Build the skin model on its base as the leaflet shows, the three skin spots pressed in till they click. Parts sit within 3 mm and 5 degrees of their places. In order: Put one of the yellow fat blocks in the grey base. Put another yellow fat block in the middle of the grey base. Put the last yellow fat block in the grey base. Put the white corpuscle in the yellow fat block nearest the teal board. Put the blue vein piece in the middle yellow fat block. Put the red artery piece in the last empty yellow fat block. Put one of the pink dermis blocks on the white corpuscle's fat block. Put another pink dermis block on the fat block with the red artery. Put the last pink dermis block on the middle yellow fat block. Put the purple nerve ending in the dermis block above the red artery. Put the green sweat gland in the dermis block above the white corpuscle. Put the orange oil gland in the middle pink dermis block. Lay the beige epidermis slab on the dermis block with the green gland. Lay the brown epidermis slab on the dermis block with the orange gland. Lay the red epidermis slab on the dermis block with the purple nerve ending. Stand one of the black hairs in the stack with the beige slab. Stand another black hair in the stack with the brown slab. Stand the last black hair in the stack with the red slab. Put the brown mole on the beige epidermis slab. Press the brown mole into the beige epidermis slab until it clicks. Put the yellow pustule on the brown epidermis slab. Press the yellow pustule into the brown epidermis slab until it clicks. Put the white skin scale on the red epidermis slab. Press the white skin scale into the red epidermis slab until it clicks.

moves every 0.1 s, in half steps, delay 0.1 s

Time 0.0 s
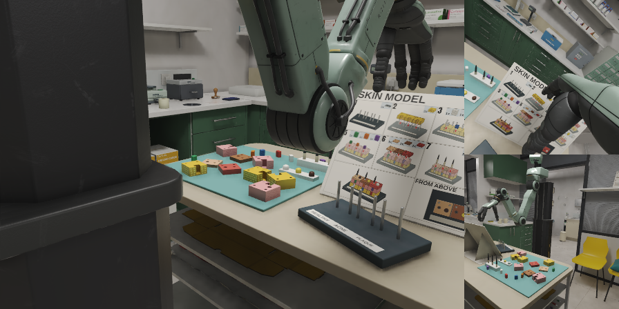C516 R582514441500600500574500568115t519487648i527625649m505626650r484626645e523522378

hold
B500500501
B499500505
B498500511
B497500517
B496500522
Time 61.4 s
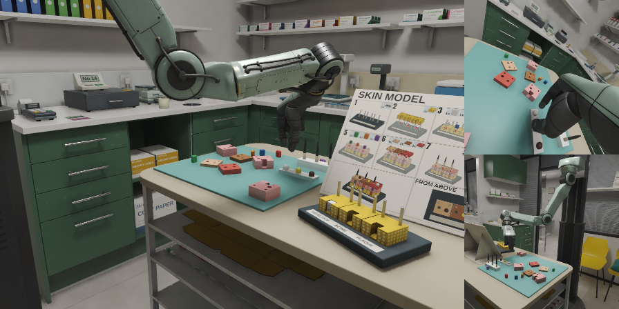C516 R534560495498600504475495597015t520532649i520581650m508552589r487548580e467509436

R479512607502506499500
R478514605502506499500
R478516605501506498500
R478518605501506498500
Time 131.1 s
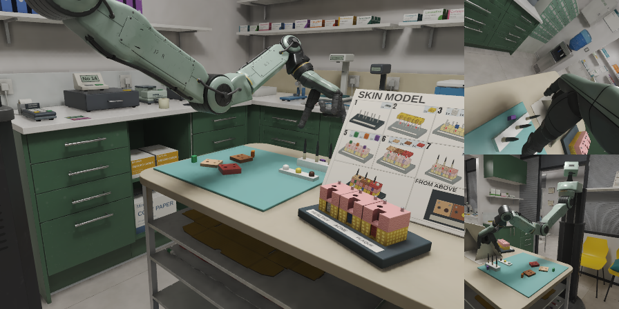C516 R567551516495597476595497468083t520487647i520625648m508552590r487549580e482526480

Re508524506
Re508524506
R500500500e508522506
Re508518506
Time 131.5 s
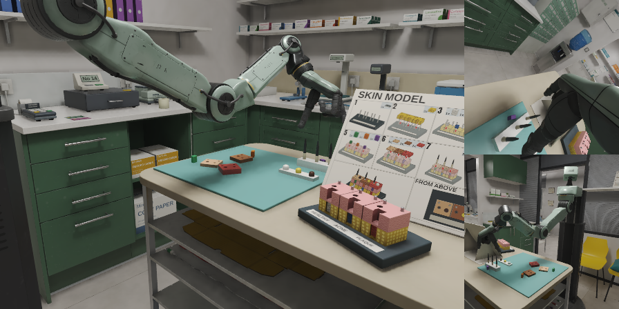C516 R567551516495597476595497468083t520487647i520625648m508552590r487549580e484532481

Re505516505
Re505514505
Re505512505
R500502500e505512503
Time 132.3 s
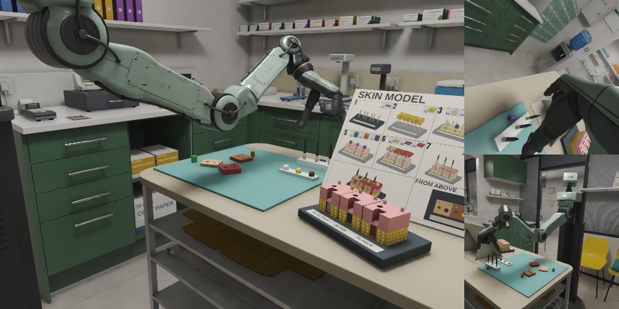C516 R567551516495597475595497468083t520487647i520625648m508552590r487549580e486537483

hold
hold
hold
hold
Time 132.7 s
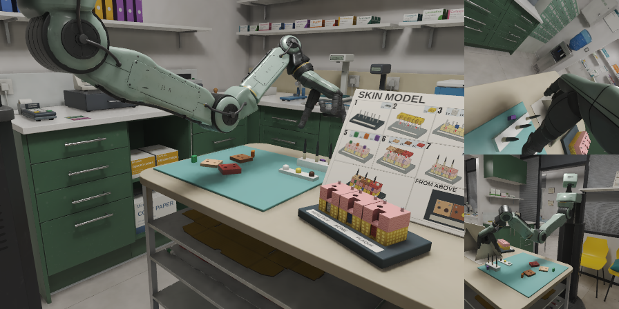C516 R567551516495597475595497468083t520487647i520625648m508552590r487549580e486537483

R500494500t500503501i500499500
R500490500t500506501i500496501
R502492501500502500500t500509501i500493501
R503502503498506501500t500510500i500491501
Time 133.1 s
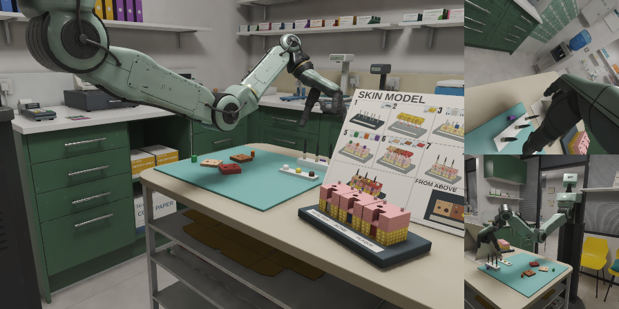C516 R567550516495597475595497468077t520491649i520623649m508552590r487549580e486536484

R505520505498512499500t500510500i500489501
R505540505496514499500t500511500i500489500
R503548505496516499500t500511500i500489500
R503548505496516499500t500512500i500489500
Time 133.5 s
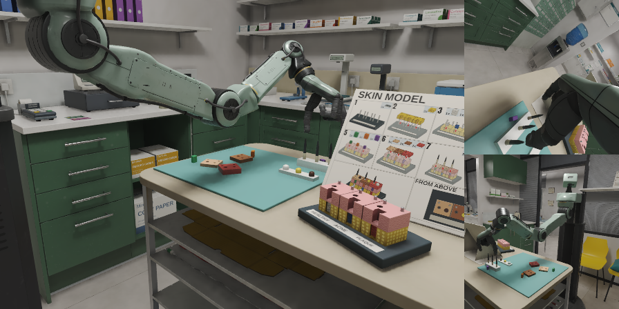C516 R568557517492596473590495458054t520506649i520607650m508552590r487549580e487533485

R503548503496516499500t500512500i500490500
R503548503496514499500t500511500i500489500
R503544503498510499500t500510500i500489500
R502538501499508498500t500509500i500489500
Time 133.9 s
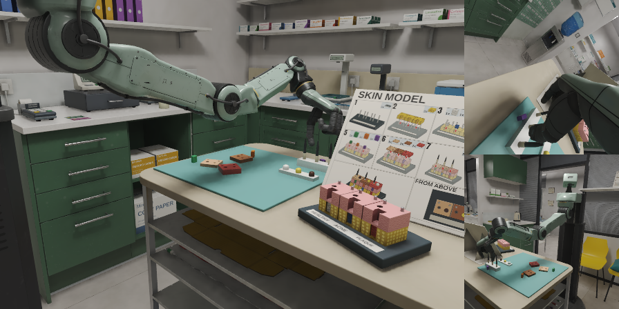C516 R569568518490595471585493448034t520520649i520594650m508552590r487549580e487530487

R500532500500506500500t500509500i500489500
R501526502500504500500t500509500i500494500
R501518502t500502500i500495500
R500514500t500503500i500496500
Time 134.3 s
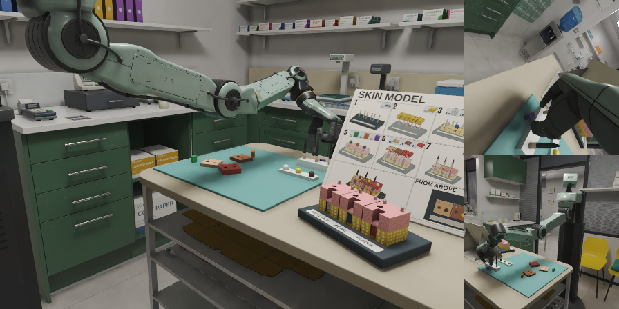C516 R569573518489595471583493445020t519529649i520584650m508552590r487549580e488528487

Rt500501500i500498500
Rt501508498i501492498m500500498r500500498
R500500500t500502500i500499500m500501500r500499500
Rt500504499i500495499m500501499r500500499
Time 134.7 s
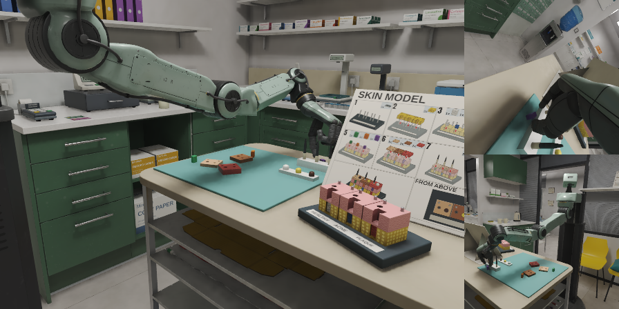C516 R569574518489595471584493445014t520533648i521579649m508552589r487549579e487529487

R500502500t499498501i499503501m500500501r500500501
R500510500
R499520502498500501500
R499520502
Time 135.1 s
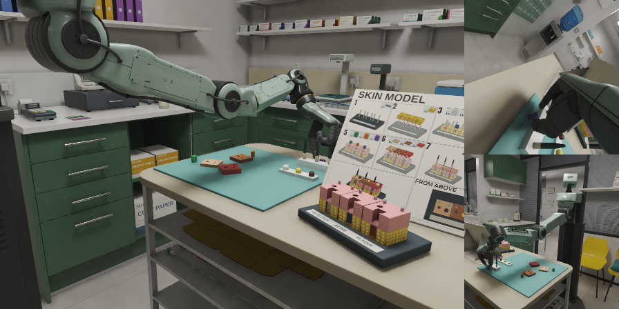C516 R569576518489595471584493446015t518533648i520581650m508552590r487549580e488528487

R498520499
R499520498t502498501
Rt503497501
R501520496t504496501
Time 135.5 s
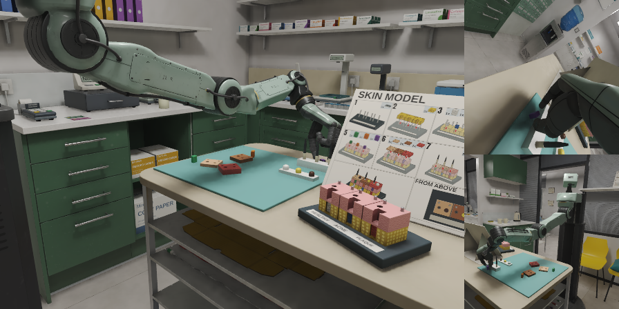C516 R569577519488595471584493445013t517534648i520581650m508552590r487549580e488526488

Rt505495501
R499516496499500498500
R501506496501504498500t505495502
R501494498503510495500t506494502
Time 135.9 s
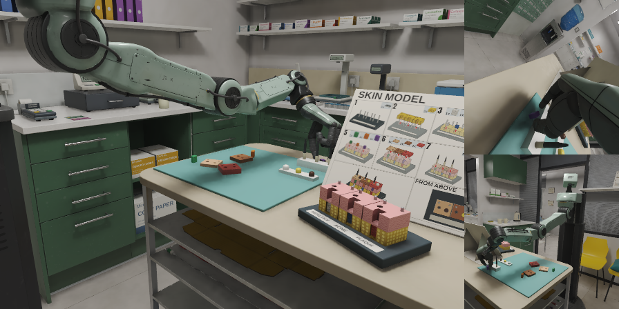C516 R569576518488595472583494444015t519533648i520581650m508552590r487549580e488527487

R501492498505518495500t504496501
R500492500509524494500t499501500
R499504498507516494500t497503499
R500512500
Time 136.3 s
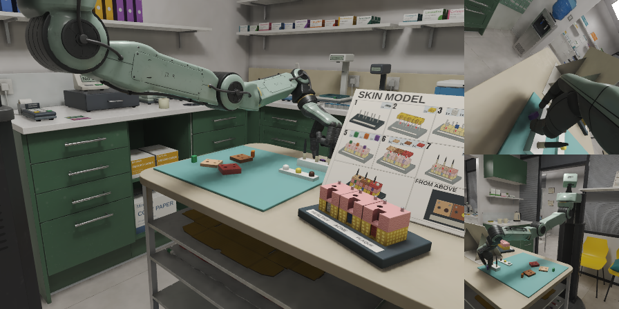C516 R569576518489597478574493433018t521530649i520581650m508552590r487549580e489523488

R500516500
R501512502
R500506500
hold
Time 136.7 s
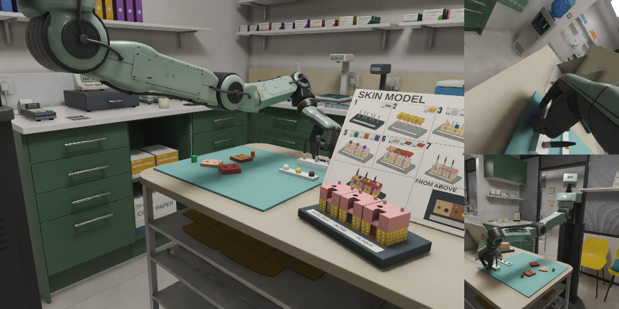C516 R569579519489597478574493433016t520532649i520581650m508552590r487549580e489523488

hold
hold
Rt500503500i501497500
R500502500t500504500i501495500
Rt500504500
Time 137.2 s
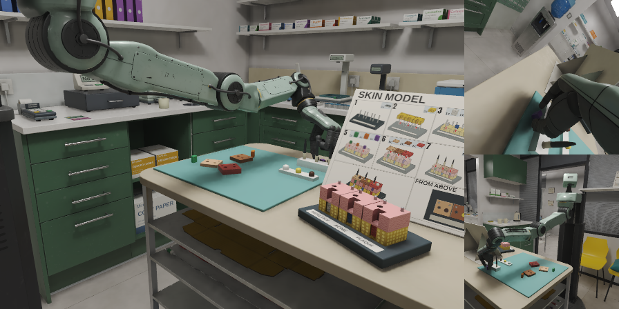C516 R569579518489597478574493433013t520534649i521579650m508552590r487549580e489523488

Rt499504500i500495500
Rt499504500i500495500
Rt500504500i500495500
Rt500504500i500495500
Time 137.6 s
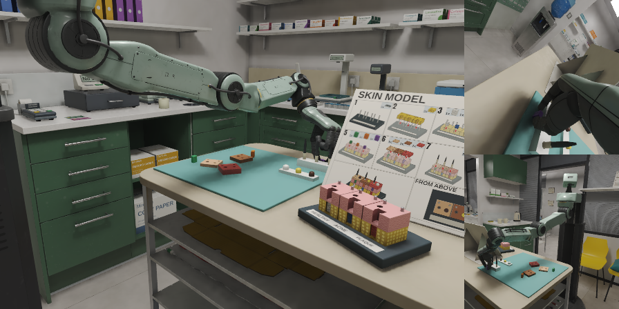C516 R569579519489597478574493433006t519537649i521574650m508552590r487549580e489523488

Rt501503499i501497499m500500499
Rt501506498i501493498m500500497r500500497
Rt501509497i501492497m500499496r500500496
Rm500500496
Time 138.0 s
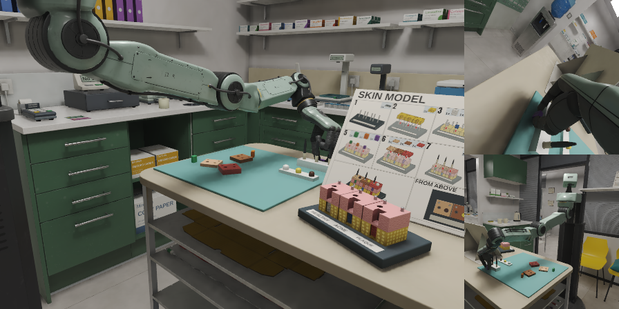C516 R569579519489597478574493433005t519538649i521572650m508552588r487549578e489523488

Rt501510497i501491497m500500496r500500497
Rt501510498m500500496r500500497
Rm500500496r500500497
Rt502510498m500500496r500500497
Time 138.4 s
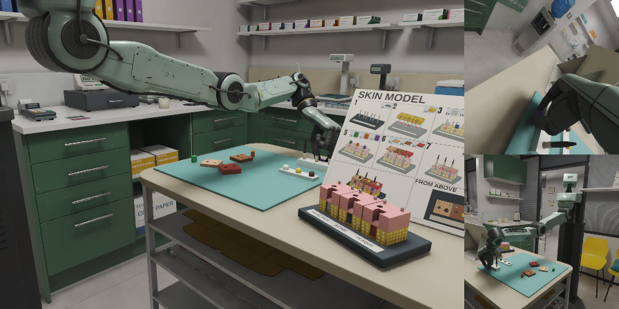C516 R569579518489597478574493433004t518539649i521572650m508552582r487549574e489523488

Rm500500496r500501497
R500496500m500500496r500501497
R500492500
R500482500m500501498r500501497
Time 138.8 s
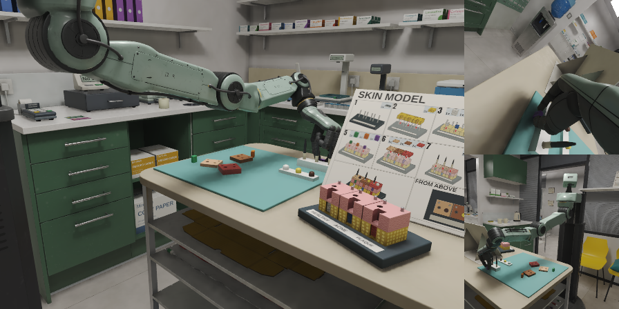C516 R569578519489597478574493433004t519539649i521572650m508552578r487550570e489523488

R500472500
R500458500
R499444498501496502500m500501499r500501499
R498436499501488502500
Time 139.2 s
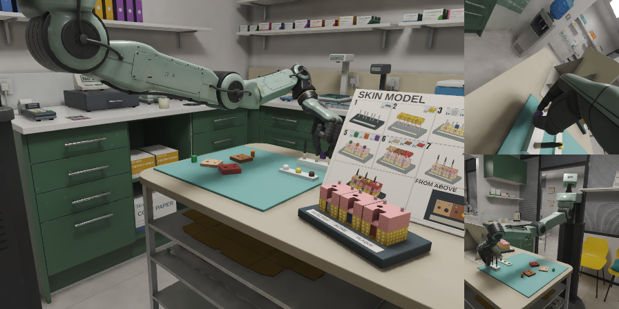C516 R569569519489597478575494434005t519539649i521572650m508553577r487551568e489523488

R498440499499478502500
R495446497499472502500
R490456494501470504500
R489464490501466504500
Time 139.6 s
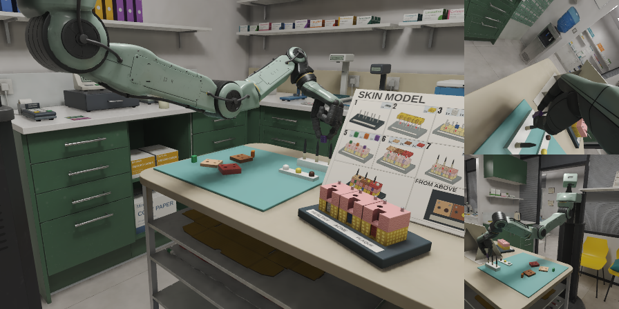C516 R568557518492597477587495450005t519539649i521572650m508554576r487551567e487531486

R489474489501466504500
R489484490501472504500
R494494493499486502500
R498500499498496501500
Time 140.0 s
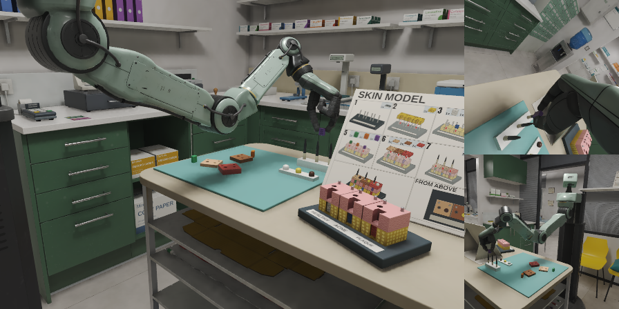C516 R566553516495597476595497468005t519539649i521572650m508554576r487551567e486538483

Rt503511497
hold
hold
hold
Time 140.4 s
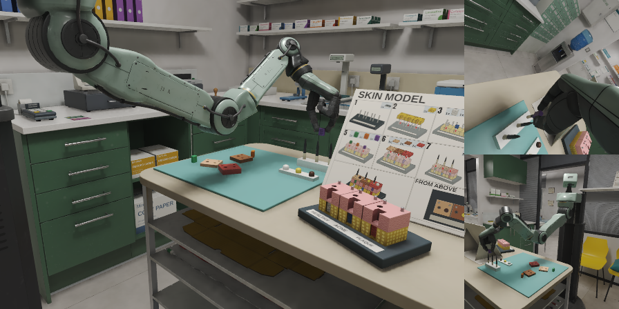C516 R566553516495597475595497469005t519539649i521572650m508554576r487551567e485539483

hold
Re499494496
Re497492497
Re497492495
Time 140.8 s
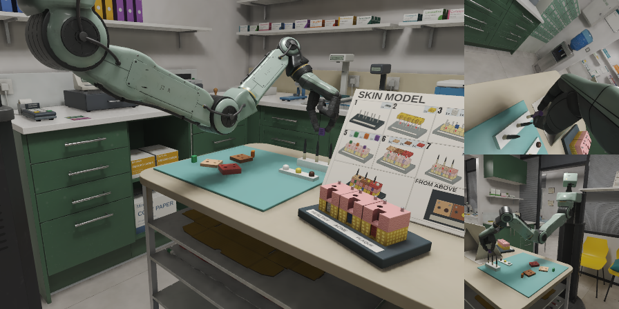C516 R566552516495597475595497469005t519539649i521572650m508554576r487551567e485538483

R500504500e497492495
Re495488495
Re494486493
Re494484493
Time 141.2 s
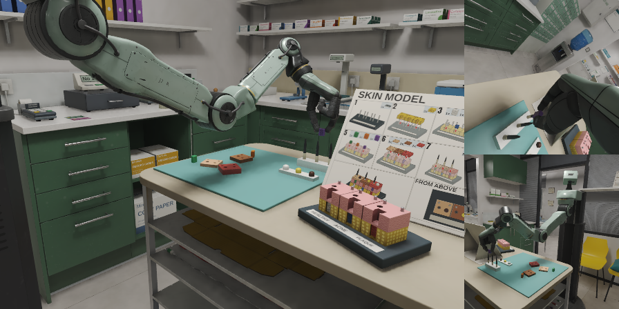C516 R566553516495597475595497469005t519539649i521572650m508554576r487551567e484536482

Re494484493
Re494482493
Re494480491
Re494478491
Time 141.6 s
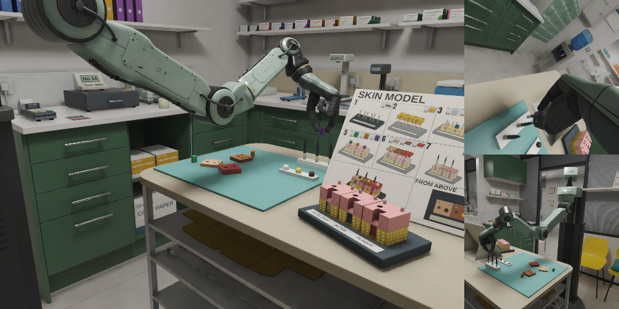C516 R566553516495597475595497469005t519539649i521572650m508554576r487551567e483532481

Re494478491
Re494478491
Re494478493
Re494478493
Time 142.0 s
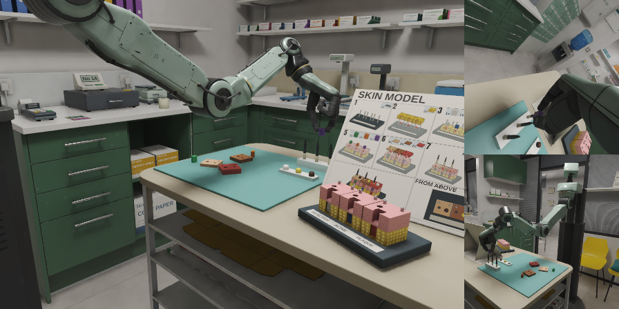C516 R566553516495597475595497469005t519539649i521572650m508554576r487551567e481525479

Re494476493
Re494474493
Re494474493
Re494474493
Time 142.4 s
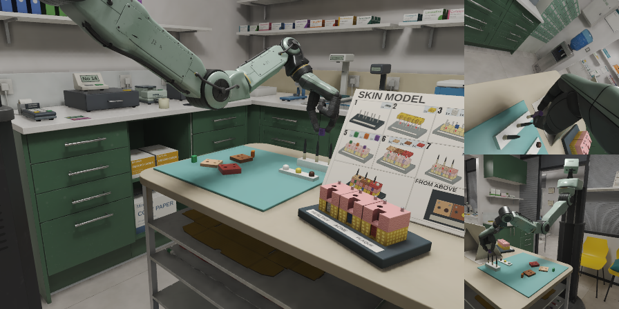C516 R566553516495597475595497469005t519539649i521572650m508554576r487551567e480520478

Re494472493
Re494470493
Re494470493
Re495470495
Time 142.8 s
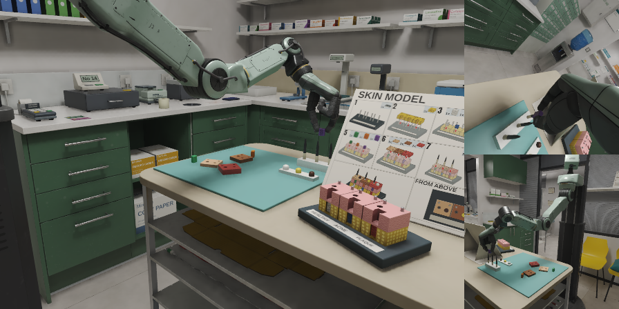C516 R566553516495597475595497469005t519539649i521572650m508554576r487551567e479513476

Re497470495
R500498500e497470495
Re497468497
Re497470497
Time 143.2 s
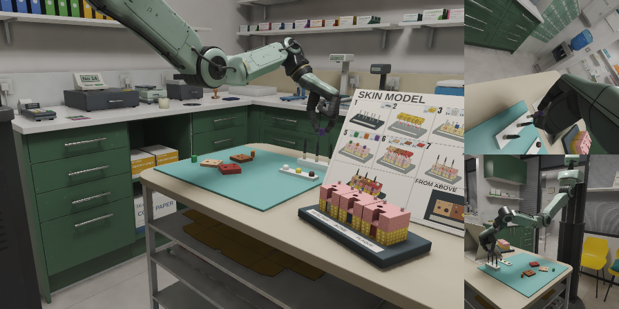C516 R566553516494597475595497469005t519539649i521572650m508554576r487551567e478506476

Re497476497
Re497482497
Re499484498
R500498500e499488498
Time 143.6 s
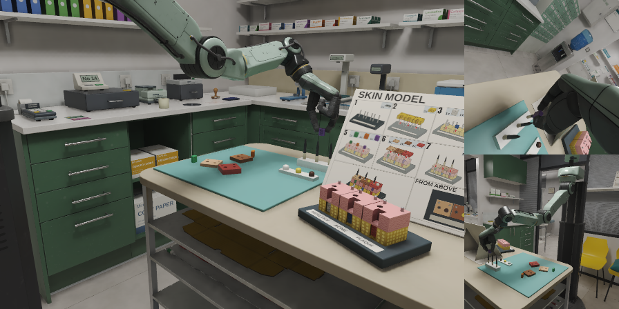C516 R566553516495597475595497469005t519539649i521572650m508554576r487551567e478502475

Re499492498
hold
hold
hold
hold
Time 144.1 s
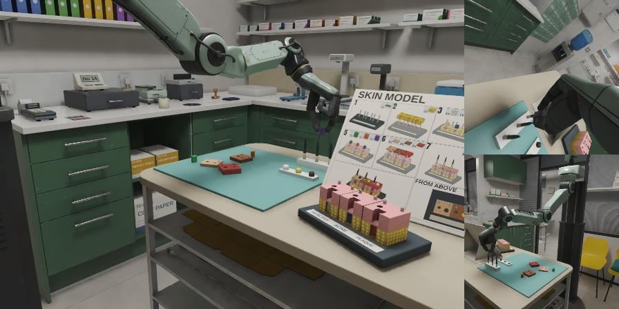C516 R566553516495597475595497469005t519539649i521572650m508554576r487551567e478500475

R487490489
R474482474502502499500
R467480453501506498500
R465482437501508498500
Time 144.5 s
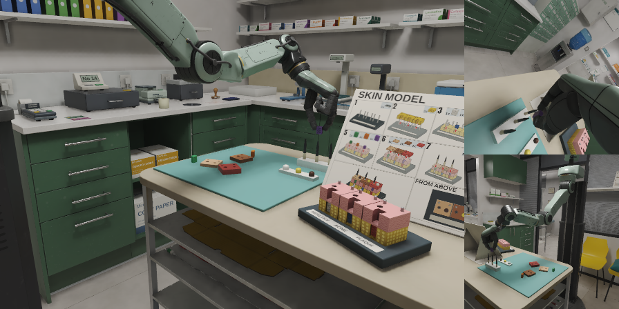C516 R562550510495597477594496467005t519539649i521572650m508554576r487551567e473507471

R465486422501508498500
R470488411501510496500
R474490403501512496500t504511497
R477494398501512496500
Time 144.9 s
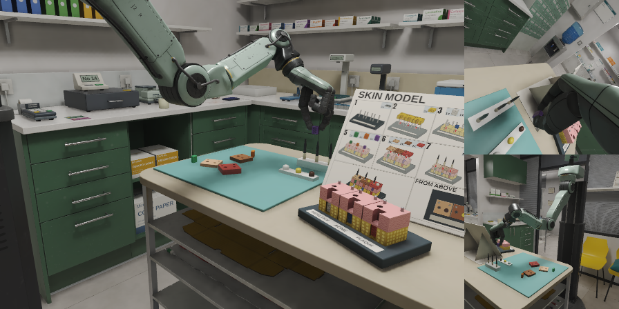C516 R555547492498598479591494460005t519539649i521572650m508554576r487551567e465520458

R481496397499512496500
R485498398499514496500
R491500397501514496500
R493500396501514496500
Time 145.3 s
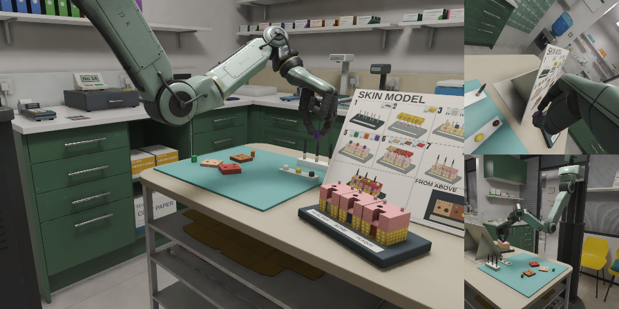C516 R552547469500598481587491452005t521539649i521572650m508554576r487551567e459528446

R496502398500514494500t501510497
R500504399500514494500
R504504400498514494500
R506506399498514494500
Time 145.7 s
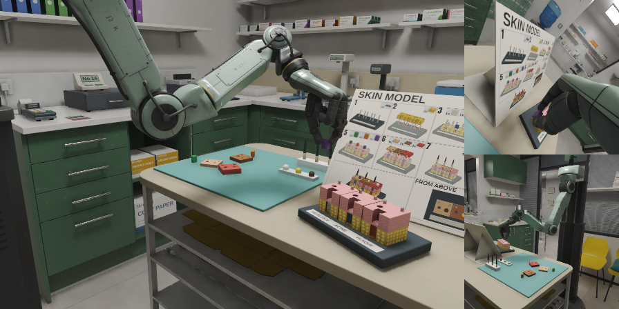C516 R552547446502598482581488443005t521539649i521572650m508554576r487551567e455532436

R509508400500514494500
R511508400500514494500
R515510401498514492500
R519514402498514492500
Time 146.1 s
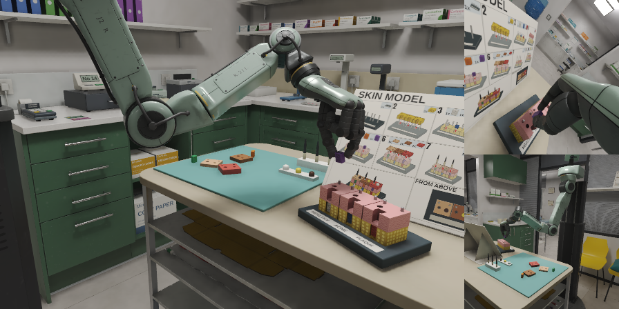C516 R554549427504598483575485435005t521539649i521572650m508554576r487551567e452534430

R522516405500512492500
R525518406500512492500
R524522413498514492500
R524524425498512494500
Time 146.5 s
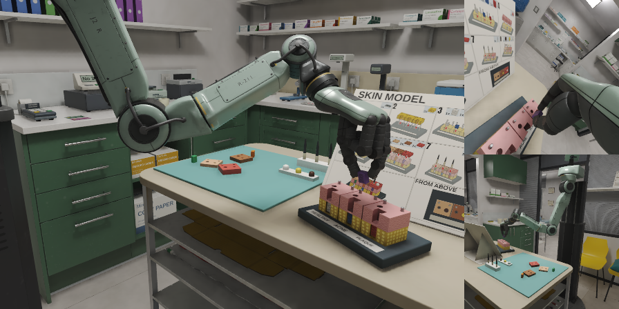C516 R560553403508598482566481427005t521539649i521572650m508554576r487551567e452534423

R519528447498508494500
R511528472
R504520491
R502508499
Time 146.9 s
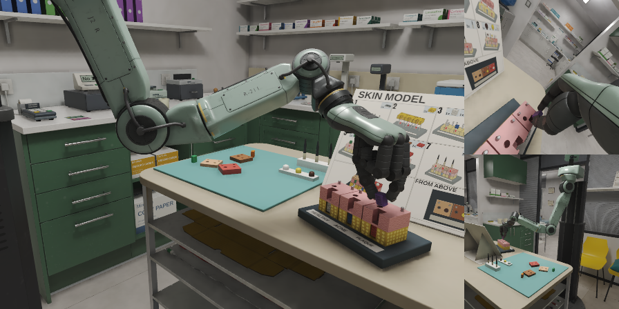C516 R563559395509598481563480425005t521539649i521572650m508554576r487551567e453534421

Rt500510497
hold
hold
R498504501
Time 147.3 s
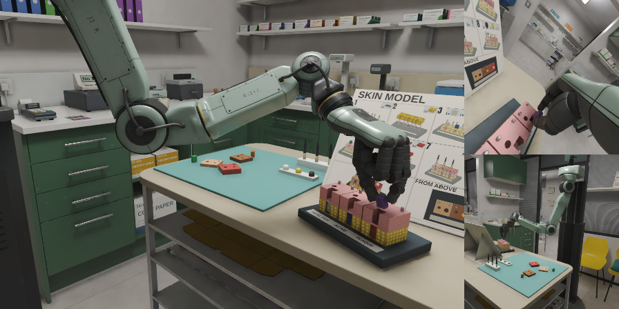C516 R563559395510598481563479425005t519539648i521572650m508554576r487551567e453534421

R498512501502498501500
R499512502503498503500
R497506505505500503500
R499500502510498506500
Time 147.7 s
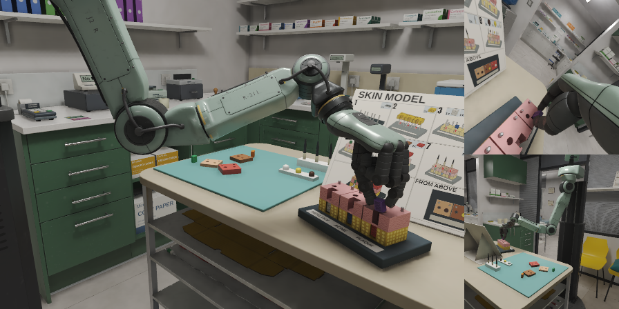C516 R562561396508598483564482425005t519539648i521572650m508554576r487551567e452534420

R500500494517498510500
R500500492515498510500
R498500494506500507500
R499502498498500509500
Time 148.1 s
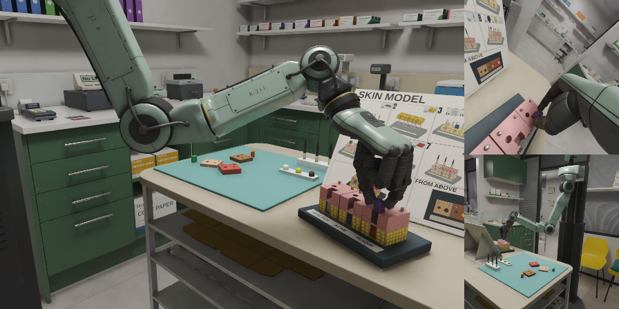C516 R562562395503600492565493425005t519539648i521572650m508554576r487551567e455533419

R505504503491500515500
R510504506489500520500
R512506505489500520500
R509506502493500514500
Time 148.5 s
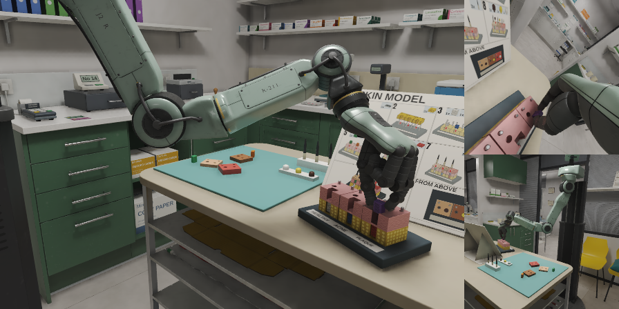C516 R563563395489598485566496425005t519539648i521572650m508554576r487551567e463530420

R504504501498500507500
hold
hold
R500502500t502508498i501492498
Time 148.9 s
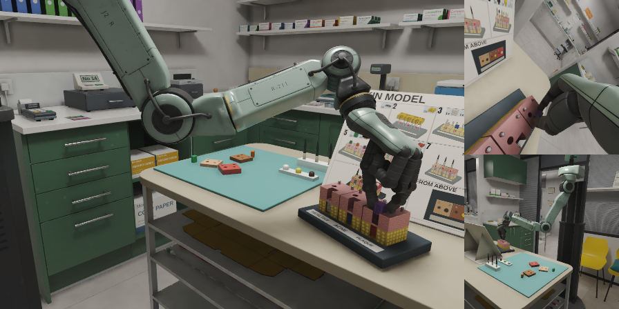C516 R564563395486598484566497425005t519539648i521572650m508554576r487551567e465529421

Rt503507498i501493498
Rt503505499i501495499m500500501r500500501
Rt501503499i500497499
Rt499500500i500499500m500500499r500500499
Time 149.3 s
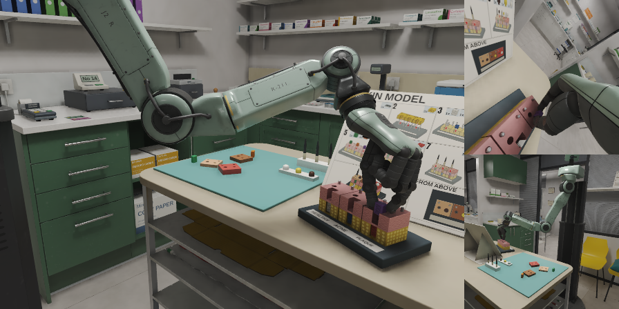C516 R564563395486598484566497425005t519539648i521573650m509554577r487551568e465529421

Ri500501500m500500499r500500499
Rt500499500
Ri500501500
Rt501498500i500502500
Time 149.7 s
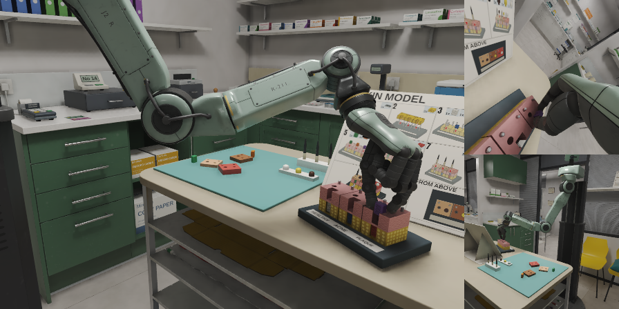C516 R564563395486598484566497425007t518538648i521574650m509554576r487551567e465529421

Rt501494500i499506500m500500502r500499502
Rt501493500i499508499m500499506r500498506
Rt501492501i498508500m500499505
Rt501493501i499503500m499499508r500499507
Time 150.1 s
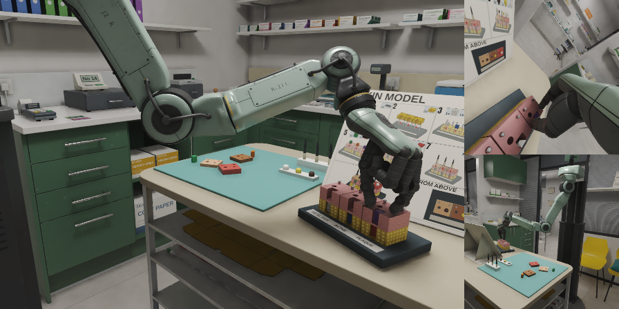C516 R564563395486598484566497425014t518534648i520580650m509553579r487550571e465529421

R497490503500498500500t502494501i500500501m499501505r500499507
R494474508500496500500i500498500m499501505
R487468520499486498500t500501500m500500503
R472476536499474498500t499504500m500500503r500500502
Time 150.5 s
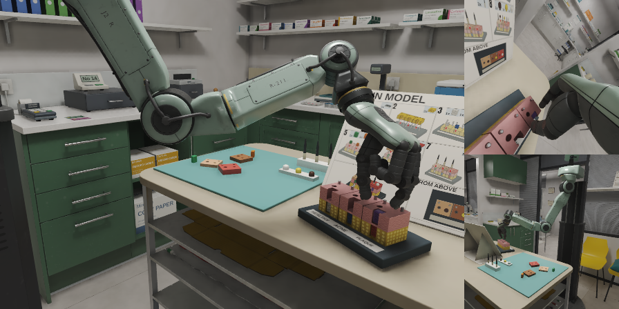C516 R562559397488598484570497429020t520528649i520581650m508553586r487548579e463530421

R461486548502468499500r500500501
R459490550502466499500m500500502
R459494550502464499500t500501500
R462498551504464499500m500500502
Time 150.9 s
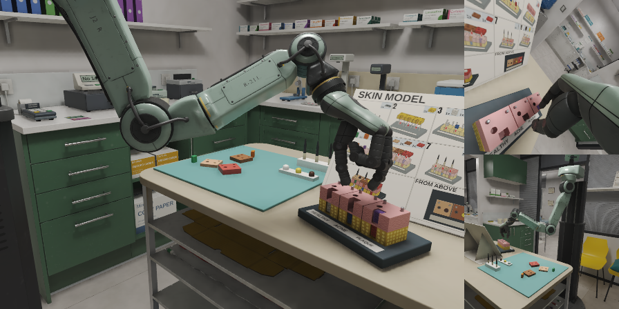C516 R554556408493598482586496449016t519532649i520581650m508553589r487548580e451535422

R462500551504464499500m500500501
R459500550502464499500
R459498550502464499500
R460500552504464501500
